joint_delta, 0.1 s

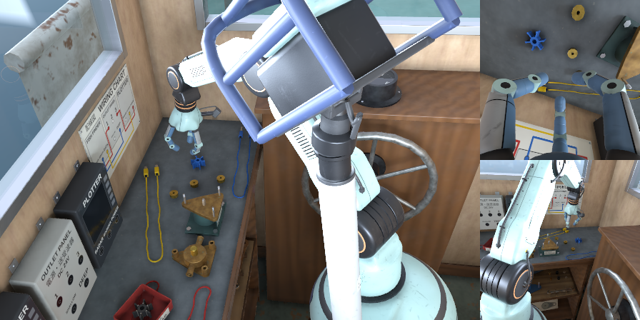R joints 12 29 84 5 52 -123, 565 -112 153, 13 1 -99, -31 95 -3, 41, tips 0 -28 146, 25 14 146, -25 14 146. Torso joints 251. Base. Camera -201 651 1010, 45 -60 -66, -83 -56 -5

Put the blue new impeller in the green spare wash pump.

R533588360488599463499t500500500i500500500m500500500 B500500500
